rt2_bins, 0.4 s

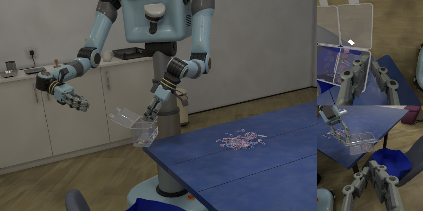R 588 -103 185, 16 91 -39, 99 -17 1, 0. L 521 122 113, 31 -49 -81, -95 -22 -23, 2. Camera 1722 669 548, -89 -37 -28, -36 93 -9

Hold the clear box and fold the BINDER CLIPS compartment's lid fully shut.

0 133 138 123 126 130 128 255 121 102 121 128 127 83 255
